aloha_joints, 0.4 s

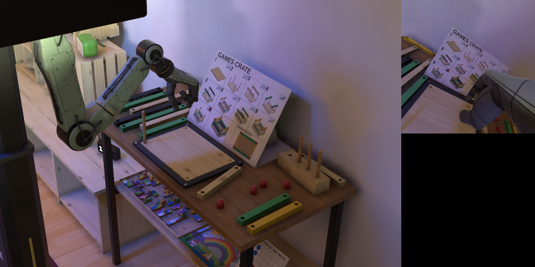R joints 0 1 130 -6 -95 8, 530 0 203, -1 0 -100, 98 -18 -1, 15, tips 19 33 149, 20 81 151, 8 53 90, -13 48 80. Torso joints 745. Base. Camera -605 -1615 1289, 51 68 -52, 80 -60 0
[-0.006, 0.016, 2.271, -0.108, -1.655, 0.143, 0.13, 0.019, 0.033, 0.149, 0.020, 0.081, 0.151, 0.008, 0.053, 0.090, -0.013, 0.048, 0.080, 0.745, 0.000, 0.000, 0.000]

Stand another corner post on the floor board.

[0.199, 0.172, 2.106, 0.007, -1.634, -0.015, 0.13, 0.019, 0.033, 0.148, 0.019, 0.081, 0.151, 0.008, 0.053, 0.089, -0.013, 0.049, 0.079, 0.745, 0.000, 0.000, 0.000]
